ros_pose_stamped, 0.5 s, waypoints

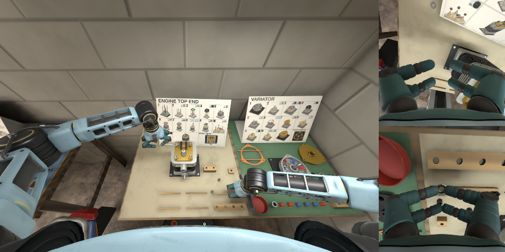R 257 -240 830, 0 1 -100, -5 100 1, 6, tips 19 -12 109, 19 11 110, -19 7 108, -19 -7 108. L 448 154 976, -1 0 -100, 30 -95 0, 22, tips 19 19 109, 19 -19 109, -19 -19 109, -19 19 109. Base. Head 0 52. Camera 128 -1 1526, 62 0 -79, 0 -100 0
right_pose: {position: {x: 0.2567, y: -0.2402, z: 0.8297}, orientation: {x: -0.026, y: 1.000, z: 0.003, w: 0.001}}
right_gripper: {position: 0.0063}
right_thumb: {thumb_x: 0.0186, thumb_y: -0.0116, thumb_z: 0.1093}
right_index: {index_x: 0.0186, index_y: 0.0109, index_z: 0.1097}
right_middle: {middle_x: -0.0186, middle_y: 0.0068, middle_z: 0.1082}
right_ring: {ring_x: -0.0186, ring_y: -0.0067, ring_z: 0.1084}
left_pose: {position: {x: 0.4483, y: 0.1537, z: 0.9762}, orientation: {x: 0.988, y: 0.154, z: -0.005, w: 0.001}}
left_gripper: {position: 0.0219}
left_thumb: {thumb_x: 0.0186, thumb_y: 0.0194, thumb_z: 0.1094}
left_index: {index_x: 0.0186, index_y: -0.0187, index_z: 0.1094}
left_middle: {middle_x: -0.0186, middle_y: -0.0188, middle_z: 0.1090}
left_ring: {ring_x: -0.0186, ring_y: 0.0188, ring_z: 0.1088}
base: {forward: 0.0000, left: 0.0000, turn_left: 0.000}
head: {pan: -0.001, tilt: 0.901}

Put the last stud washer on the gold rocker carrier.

right_pose: {position: {x: 0.3304, y: -0.1640, z: 0.9237}, orientation: {x: -0.017, y: 1.000, z: 0.000, w: 0.001}}
right_gripper: {position: 0.0000}
right_thumb: {thumb_x: 0.0186, thumb_y: -0.0092, thumb_z: 0.1080}
right_index: {index_x: 0.0186, index_y: 0.0059, index_z: 0.1067}
right_middle: {middle_x: -0.0186, middle_y: 0.0048, middle_z: 0.1066}
right_ring: {ring_x: -0.0186, ring_y: -0.0043, ring_z: 0.1068}
left_pose: {position: {x: 0.4948, y: 0.1985, z: 0.9260}, orientation: {x: 0.883, y: 0.470, z: -0.001, w: 0.000}}
left_gripper: {position: 0.0220}
left_index: {index_x: 0.0186, index_y: -0.0187, index_z: 0.1093}
left_middle: {middle_x: -0.0186, middle_y: -0.0190, middle_z: 0.1091}
left_ring: {ring_x: -0.0186, ring_y: 0.0189, ring_z: 0.1088}
base: {forward: 0.0001, left: 0.0000, turn_left: 0.000}
